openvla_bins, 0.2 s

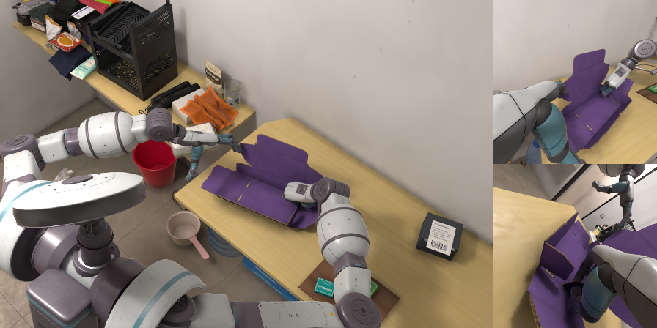R 186 135 1914, 15 33 93, -89 -38 27, 0, tips 25 46 133, 28 64 135, 8 56 79. L -105 13 1855, 30 85 44, -79 48 -39, 119, tips 22 45 130, 30 -160 131, 6 -160 132. Base. Camera 2486, 3 -63 -77

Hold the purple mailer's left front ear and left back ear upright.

128 128 128 128 128 128 0 128 128 128 128 128 128 128 128 128 125 130 133 121 114 105 254 128 128 128 128 128 128 128 128 128 128 128 128
